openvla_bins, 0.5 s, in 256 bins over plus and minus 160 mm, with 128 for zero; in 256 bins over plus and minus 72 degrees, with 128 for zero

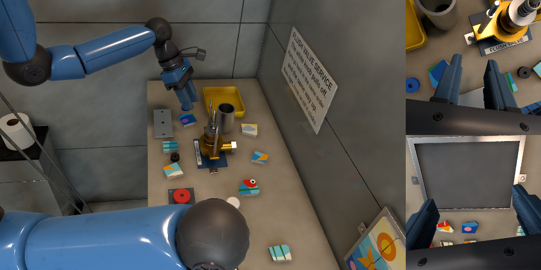R -3 265 482, -6 72 69, -29 -68 68, 94. L -36 -99 958, 37 77 52, -36 63 -69, 30. Base. Camera 722, 6 -72 -69

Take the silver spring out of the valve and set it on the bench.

128 128 128 128 128 128 255 156 165 82 129 108 103 82 128 128 128
